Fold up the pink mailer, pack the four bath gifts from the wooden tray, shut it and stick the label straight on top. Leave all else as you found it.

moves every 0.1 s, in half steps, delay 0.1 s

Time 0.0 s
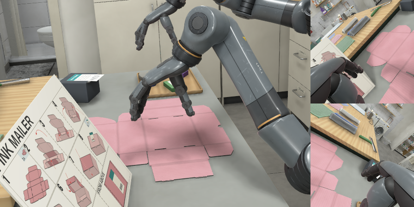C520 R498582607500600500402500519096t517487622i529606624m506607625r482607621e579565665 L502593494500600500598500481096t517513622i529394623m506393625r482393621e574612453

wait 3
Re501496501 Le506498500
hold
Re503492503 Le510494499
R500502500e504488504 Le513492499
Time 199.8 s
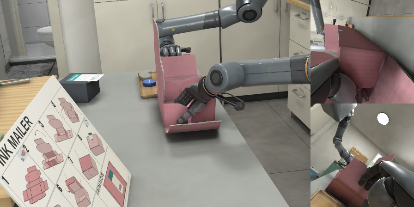C520 R514617651507567426506425434045t517516623i526578625m506577624r485578621e584571684 L513629566433574498505502400000t515462623i524449625m506449623r487450621e610567491

R503504489
R509504478500502500500
R511500471
R507492466
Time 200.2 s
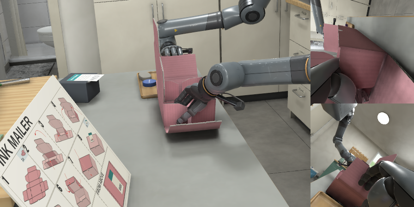C520 R516617648506567426506426434045t517516623i526578625m506577624r485578621e586572684 L513629566433574498505502400000t515462623i524449625m506449623r487450621e610567491

R501488463
R501488460
R501488458
R500492456
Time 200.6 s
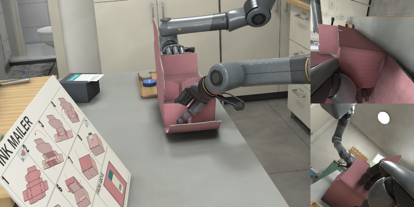C520 R517615640506567426506426433045t517516623i526578625m506577624r485578621e591575682 L513629566433574498505502400000t515462623i524449625m506449623r487450621e610567491

R499496458
R499500460501500499500
R500502462
R500504465503502500500i500500499
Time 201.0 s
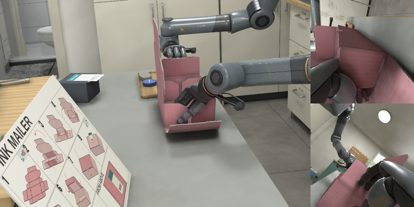C520 R518613631506567426506426433045t517516623i526577625m506577624r485578621e593577680 L513629566433574498505502400000t515462623i524449625m506449623r487450621e610567491

R500504467506502500500
R500504470506500500500i500502500
R500504473506500500500
R500504473506500500500m500502501
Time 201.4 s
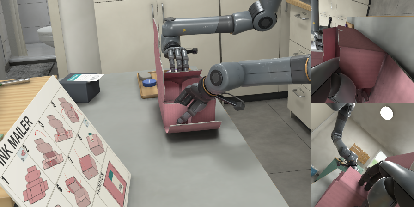C520 R518614624505570429505428430044t517516623i526577624m506576624r485578621e595578678 L513629566433574498505501400000t515462623i524449625m506449623r487450621e610567491

R498506483
R497506494m500502501
Rm500502501
hold
R497504497506500500500t500503500i500497500m500498500r500497500
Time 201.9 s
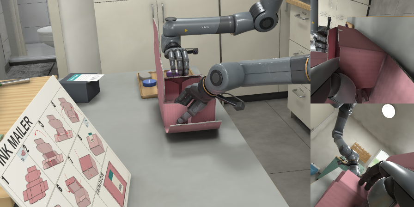C520 R519614622505571430506430429045t517516623i526578625m506578624r485578621e596578677 L513629566433574498505501400000t515462623i524449625m506449623r487450621e610567491

R497506491523500501500t500505500i500495500m500495500r500495500
R500508486542500501500e509490527
R500510486551500502500t500499500i500495500m500501500r500495500
R499512490552500503500i500495500r500496500
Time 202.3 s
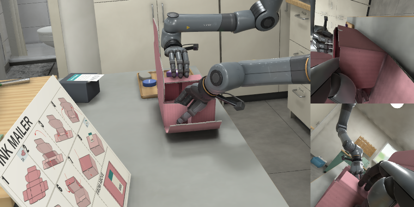C520 R519615621504582443506443418039t516519623i526574625m506575624r485574621e597577680 L513629566433574498505502400000t515462623i524449625m506449623r487450621e610567491

R499512490551500505500t501505500i500498500m500498500r500496500
R499512490551500505500t501507500i500498500
R499516490552500503500
R499518490552500503500t500506499i500498499m500496499r500497500
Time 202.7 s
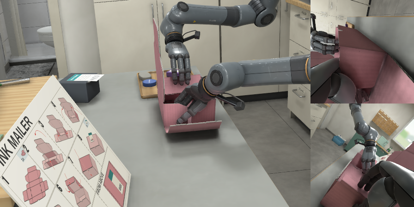C520 R519618620502598479507478403034t517521623i526570624m506574624r485569621e595575684 L513629566433574498505502400000t515462623i524449625m506449623r487450621e610567491

R498522489549500503500i500497499
R496526493542500504500t500505499i500497500m500497500r500497500
R497530497518500502500t500506499
R496532501492500500500t500507499i500498500m500498500
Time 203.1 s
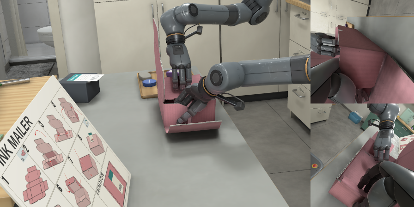C520 R519622620499599515507516401028t517524623i525568624m506570624r486566621e588573684 L513629566433574498505502400000t515462623i524449625m506449623r487450621e610567491

R497534506476500498500t501509499i500497500m500497500r500499500
R496532507470500498500t501510498i500496499
R497524506480500496500t501511498i500495500m500497500
R499514501493500498500t501512497i500494499m500497499r500499500
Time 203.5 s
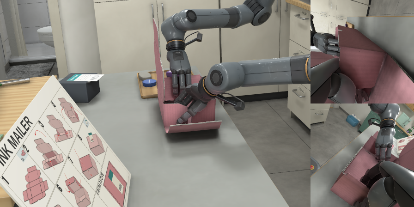C520 R519627621499600503507503400025t517526623i525566624m506568624r486565621e591574684 L513629566433574498505502400000t515462623i524449625m506449623r487450621e610567491

R499512499t501508499i500497500m500498500
Rt501505500i500499500m500500499
Rt501503500m500501500
Rt501505499r500499500
